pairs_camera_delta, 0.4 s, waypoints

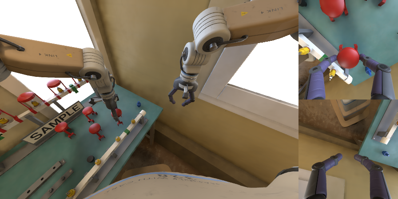R 144 16 484, -1 66 75, -95 -23 19, 30, tips 0 -23 146, 0 23 146. L -178 75 545, 0 65 76, -31 -72 62, 55, tips 0 36 146, 0 -35 146. Base. Camera 587, 0 -66 -75

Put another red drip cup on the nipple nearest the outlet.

R: position x=+0 y=+0 z=+0 grip=+1 index index_x=+0 index_y=+0 index_z=+0 | L: position x=+51 y=-29 z=-62 rotation rx=-0.1 ry=+23.0 rz=+26.4 grip=-15 thumb thumb_x=+0 thumb_y=-9 thumb_z=-2 index index_x=+0 index_y=+14 index_z=-3 | base forward=+0 left=+0 turn_left=+0.0
